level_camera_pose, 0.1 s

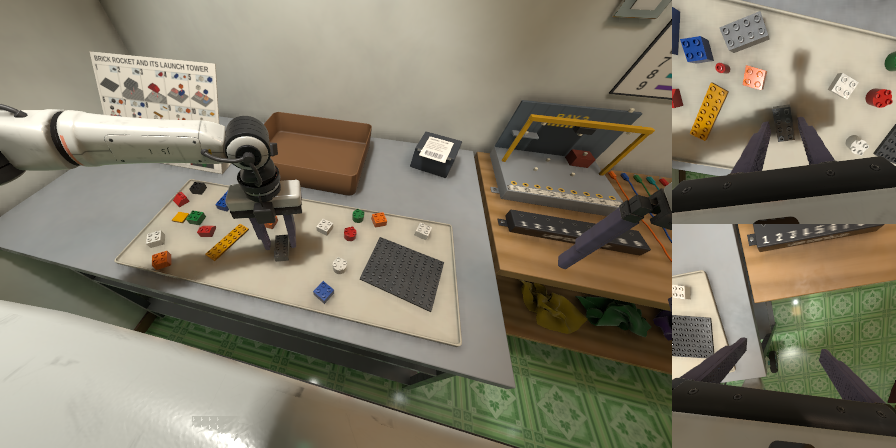R 430 332 155, 0 100 0, 85 0 -52, 128. L -130 460 312, 0 100 -1, 99 0 11, 48. Base. Head 14 52. Camera 499, 0 78 62, 100 0 0
R607583289500600500585500448128 L467615328500600499599500511048 B500500500 E500500

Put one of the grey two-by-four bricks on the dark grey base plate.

L467618328500600499599500511048
